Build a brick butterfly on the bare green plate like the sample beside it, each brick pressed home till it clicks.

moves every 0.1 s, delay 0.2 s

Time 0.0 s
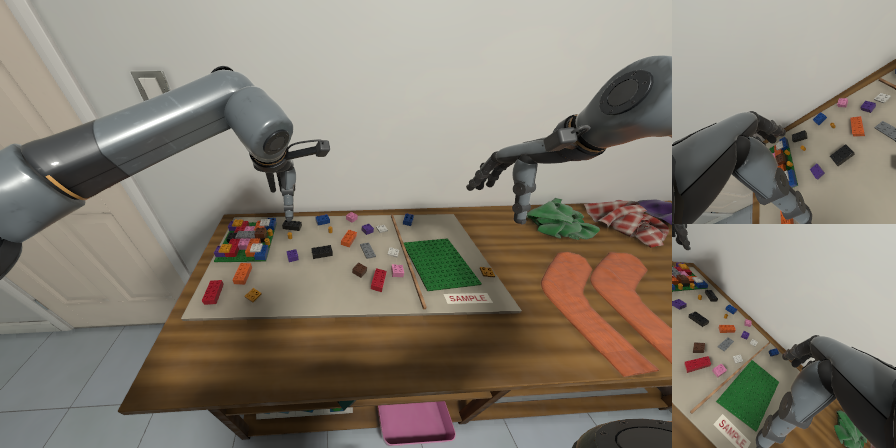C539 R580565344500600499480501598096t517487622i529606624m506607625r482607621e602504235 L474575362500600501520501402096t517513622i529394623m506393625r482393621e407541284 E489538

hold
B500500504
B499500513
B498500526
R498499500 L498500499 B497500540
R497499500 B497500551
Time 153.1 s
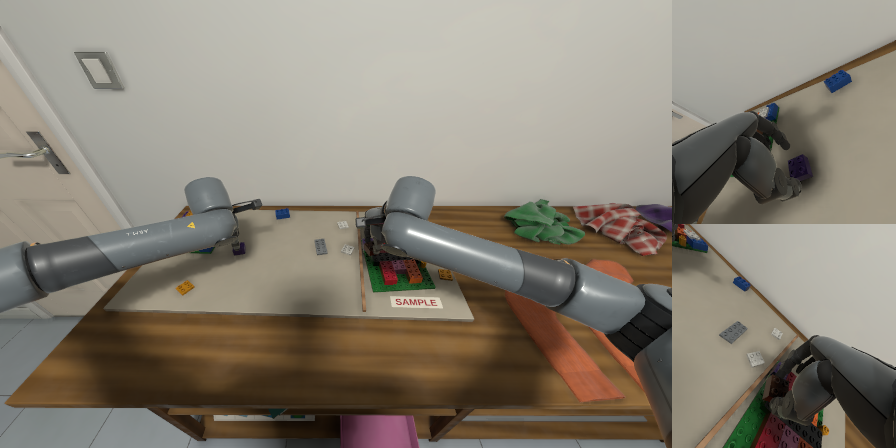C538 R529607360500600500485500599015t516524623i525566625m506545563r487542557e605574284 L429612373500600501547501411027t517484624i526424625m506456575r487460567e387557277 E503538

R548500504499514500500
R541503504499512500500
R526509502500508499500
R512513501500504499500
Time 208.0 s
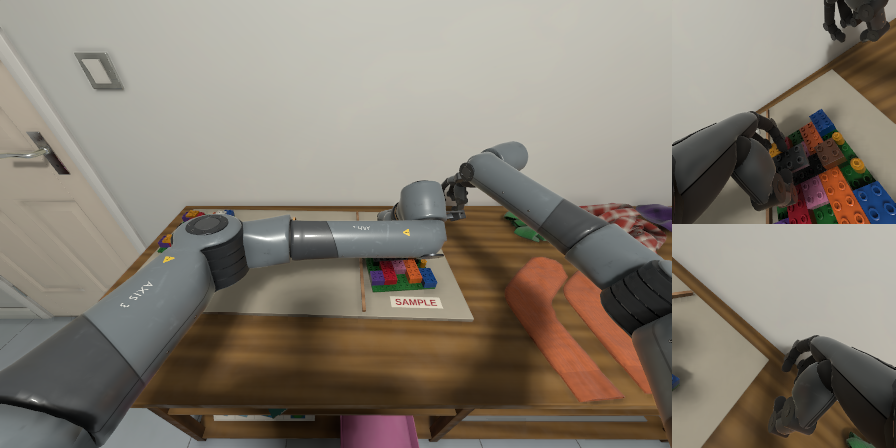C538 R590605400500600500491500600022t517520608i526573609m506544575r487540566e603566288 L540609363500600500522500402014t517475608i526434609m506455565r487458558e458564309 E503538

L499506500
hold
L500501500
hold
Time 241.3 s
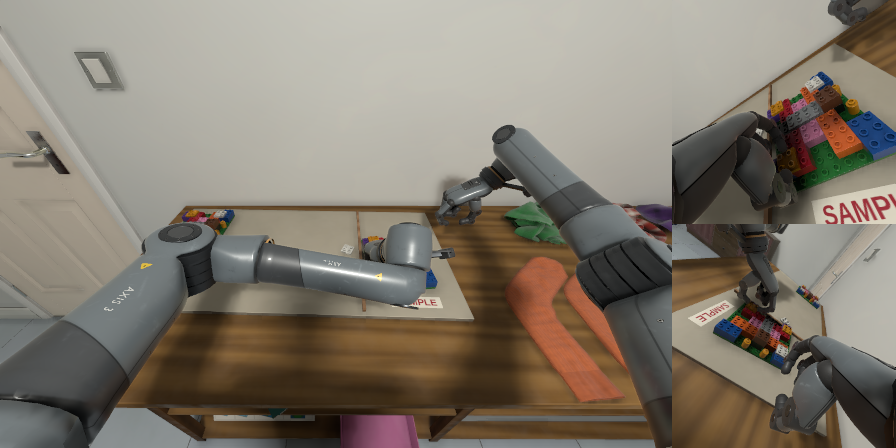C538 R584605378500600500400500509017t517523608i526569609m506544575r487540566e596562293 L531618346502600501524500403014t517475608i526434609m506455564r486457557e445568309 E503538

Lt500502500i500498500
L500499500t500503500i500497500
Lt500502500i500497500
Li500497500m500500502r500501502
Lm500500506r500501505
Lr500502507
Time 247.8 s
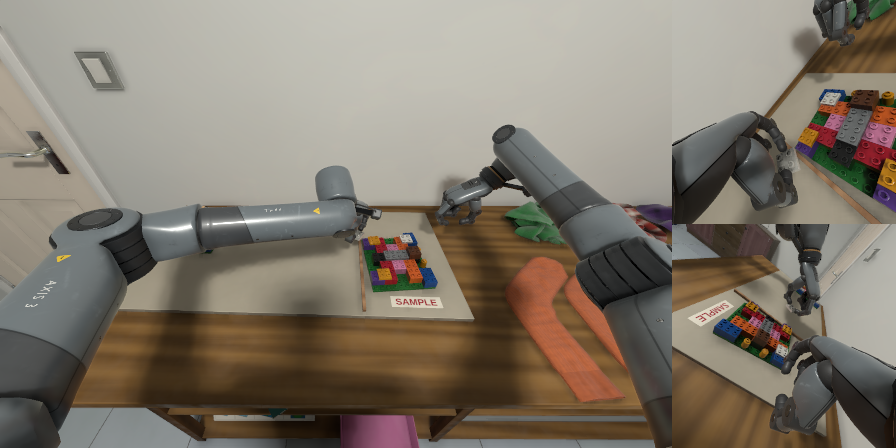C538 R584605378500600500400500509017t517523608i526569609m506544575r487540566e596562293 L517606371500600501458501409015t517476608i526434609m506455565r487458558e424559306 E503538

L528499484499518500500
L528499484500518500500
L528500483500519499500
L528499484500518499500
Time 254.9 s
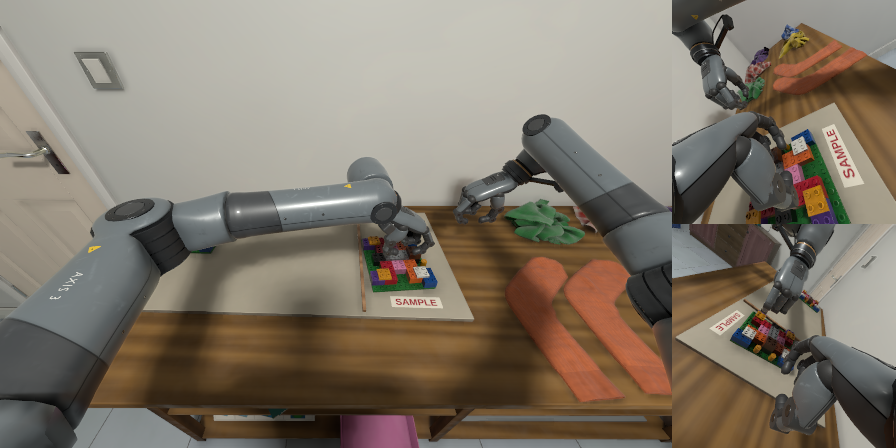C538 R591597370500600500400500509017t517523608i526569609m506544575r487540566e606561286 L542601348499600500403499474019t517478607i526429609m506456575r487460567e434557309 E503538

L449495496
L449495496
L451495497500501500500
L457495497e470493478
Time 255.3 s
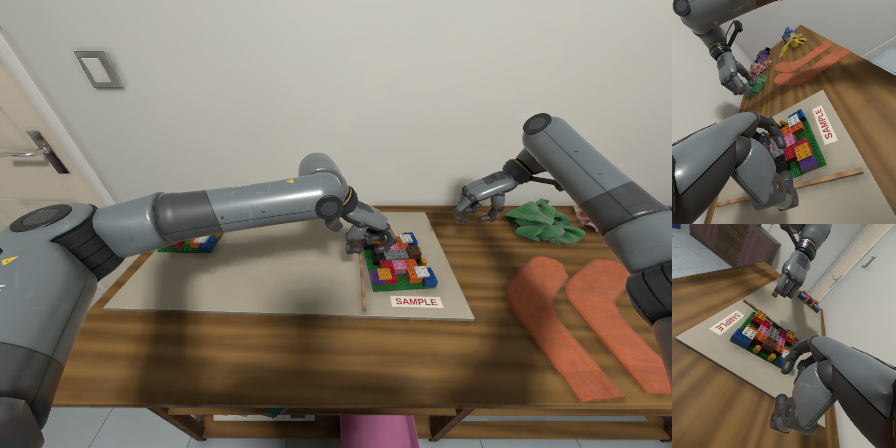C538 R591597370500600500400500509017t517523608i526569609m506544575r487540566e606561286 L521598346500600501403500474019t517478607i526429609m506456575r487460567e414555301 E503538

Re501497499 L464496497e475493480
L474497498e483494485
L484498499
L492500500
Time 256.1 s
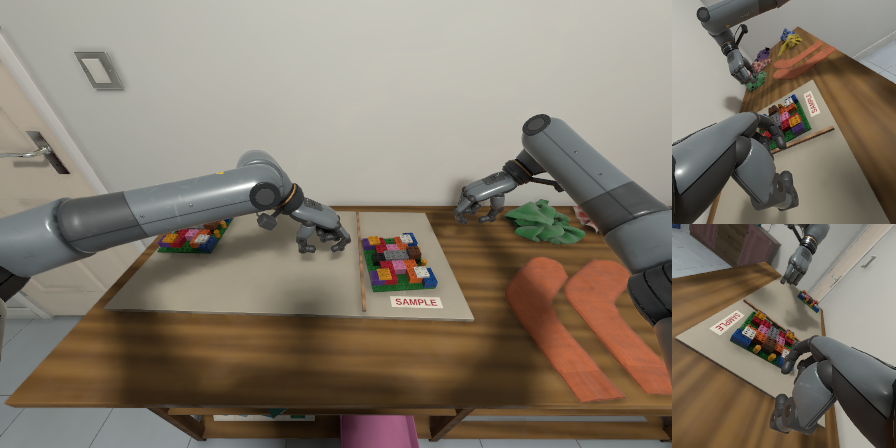C538 R591597370500600500400500509017t517523608i526569609m506544575r487540566e606561286 L495596344500600501403500475019t517478607i526429609m506456575r487460567e397552289 E503538

hold
hold
hold
hold
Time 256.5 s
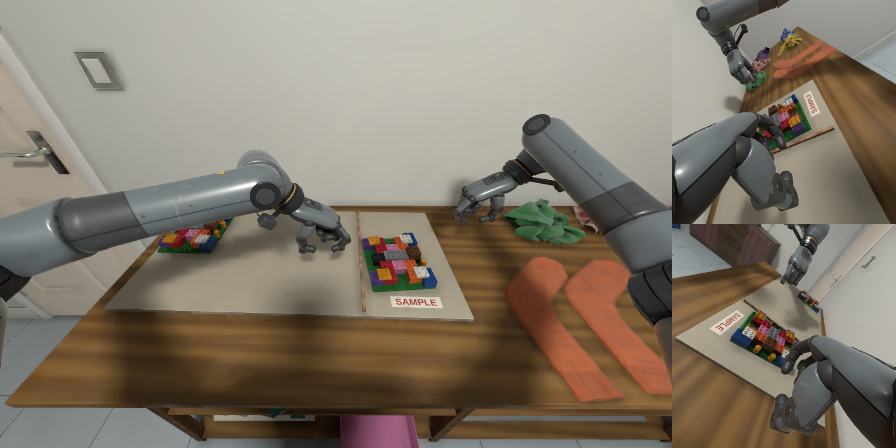C538 R591597370500600500400500509017t517523608i526569609m506544575r487540566e606561286 L495596344500600501403500475019t517478607i526429609m506456575r487460567e397552289 E503538

hold
hold
hold
hold
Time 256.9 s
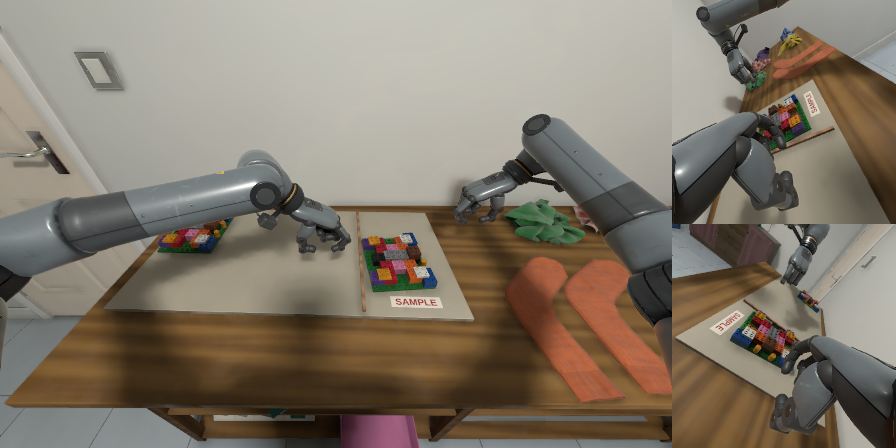C538 R591597370500600500400500509017t517523608i526569609m506544575r487540566e606561286 L495596344500600501403500475019t517478607i526429609m506456575r487460567e397552289 E503538

done
